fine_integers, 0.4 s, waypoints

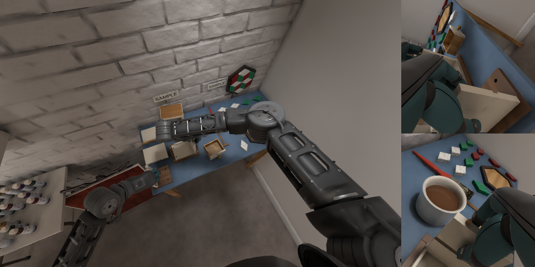R 533 -102 92, 0 -3 -100, 9 -100 3, 5, tips 15 34 124, 20 54 126, 1 53 124, -13 52 122. L 418 147 88, 43 0 -90, 0 100 -1, 27, tips 15 -26 124, 21 -68 126, 4 -68 125, -12 -68 122. Camera 221 -25 737, 44 -18 -88, -38 -93 0
53270,-10167,9216,31062,1432,-34,481,1522,3380,12414,2032,5429,12597,96,5293,12421,-1264,5175,12206,41772,14722,8843,-26,27002,-70,2692,1452,-2622,12430,2098,-6796,12550,408,-6831,12546,-1241,-6843,12171

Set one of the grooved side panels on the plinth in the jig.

53281,-10157,9154,31084,1297,22,585,1525,3157,12420,1985,5638,12594,38,5514,12433,-1261,5389,12212,41638,14821,8864,132,26961,91,1588,1452,-3122,12430,2097,-6126,12557,408,-6331,12546,-1241,-6343,12171
